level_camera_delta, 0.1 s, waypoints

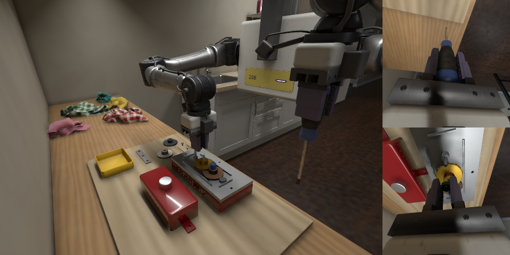R 15 288 531, 0 100 0, 82 0 57, 17. L 206 110 317, 0 100 0, 82 0 57, 29. Base. Camera 427, -1 40 92, 100 3 0

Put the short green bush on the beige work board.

R482499516500501500484 L499500501500500500472 B500500500
